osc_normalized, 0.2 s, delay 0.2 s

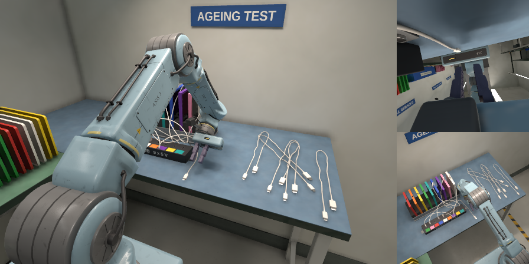R 503 6 853, -82 5 -58, -6 -100 1, 19. Camera -77 -248 1271, 82 34 -45, 38 -92 0

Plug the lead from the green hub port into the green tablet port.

[-0.074, 0.035, -0.043, -0.015, -0.212, -0.021, 0.40]
